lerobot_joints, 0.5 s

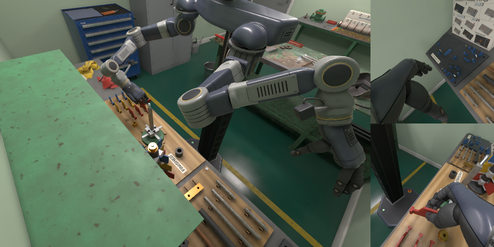R joints 37 67 -93 77 108 -89 -65, 377 -118 160, -34 -18 -92, -37 93 -4, 0, tips 15 38 124, 24 53 126, 7 54 125, -11 43 56, -22 42 51. L joints 28 86 57 105 -72 -93 -35, 179 620 423, 0 0 -100, 2 -100 0, 96, tips 15 12 123, 21 -106 124, 4 -106 125, -13 -107 122, -28 -104 102. Torso joints 730. Base. Camera 584 617 791, -38 -56 -74, -86 50 7
{"right_j1.pos": 37.4, "right_j2.pos": 67.3, "right_j3.pos": -93.2, "right_j4.pos": 76.8, "right_j5.pos": 108.1, "right_j6.pos": -89.1, "right_j7.pos": -65.2, "right_grip.pos": 0, "right_thumb_x.pos": 15.0, "right_thumb_y.pos": 38.5, "right_thumb_z.pos": 124.2, "right_index_x.pos": 23.6, "right_index_y.pos": 53.4, "right_index_z.pos": 125.6, "right_middle_x.pos": 6.8, "right_middle_y.pos": 53.9, "right_middle_z.pos": 125.4, "right_ring_x.pos": -10.5, "right_ring_y.pos": 42.5, "right_ring_z.pos": 55.7, "right_little_x.pos": -22.1, "right_little_y.pos": 42.1, "right_little_z.pos": 50.8, "left_j1.pos": 27.8, "left_j2.pos": 86.4, "left_j3.pos": 57.2, "left_j4.pos": 105.0, "left_j5.pos": -71.6, "left_j6.pos": -93.1, "left_j7.pos": -34.6, "left_grip.pos": 100, "left_thumb_x.pos": 15.1, "left_thumb_y.pos": 12.0, "left_thumb_z.pos": 123.1, "left_index_x.pos": 21.1, "left_index_y.pos": -105.7, "left_index_z.pos": 124.2, "left_middle_x.pos": 4.0, "left_middle_y.pos": -106.2, "left_middle_z.pos": 125.3, "left_ring_x.pos": -12.5, "left_ring_y.pos": -106.9, "left_ring_z.pos": 121.5, "left_little_x.pos": -28.1, "left_little_y.pos": -104.4, "left_little_z.pos": 102.2, "t1.pos": 730.4, "forward.pos": 0.0, "left.pos": 0.0, "turn_left.pos": 0.0}

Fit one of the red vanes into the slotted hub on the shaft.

{"right_j1.pos": 18.5, "right_j2.pos": 71.9, "right_j3.pos": -96.4, "right_j4.pos": 77.7, "right_j5.pos": 105.5, "right_j6.pos": -101.5, "right_j7.pos": -85.6, "right_grip.pos": 0, "right_thumb_x.pos": 16.0, "right_thumb_y.pos": 52.5, "right_thumb_z.pos": 119.0, "right_index_x.pos": 21.8, "right_index_y.pos": 45.7, "right_index_z.pos": 122.7, "right_middle_x.pos": 6.0, "right_middle_y.pos": 47.0, "right_middle_z.pos": 122.2, "right_ring_x.pos": -10.7, "right_ring_y.pos": 42.7, "right_ring_z.pos": 55.5, "right_little_x.pos": -21.7, "right_little_y.pos": 42.1, "right_little_z.pos": 50.7, "left_j1.pos": 27.9, "left_j2.pos": 86.5, "left_j3.pos": 57.2, "left_j4.pos": 105.0, "left_j5.pos": -71.7, "left_j6.pos": -93.2, "left_j7.pos": -34.6, "left_grip.pos": 100, "left_thumb_x.pos": 15.1, "left_thumb_y.pos": 12.0, "left_thumb_z.pos": 123.1, "left_index_x.pos": 21.1, "left_index_y.pos": -105.6, "left_index_z.pos": 124.2, "left_middle_x.pos": 4.0, "left_middle_y.pos": -106.2, "left_middle_z.pos": 125.3, "left_ring_x.pos": -12.5, "left_ring_y.pos": -106.9, "left_ring_z.pos": 121.5, "left_little_x.pos": -28.1, "left_little_y.pos": -104.4, "left_little_z.pos": 102.2, "t1.pos": 729.8, "forward.pos": 0.1, "left.pos": 0.0, "turn_left.pos": 0.0}
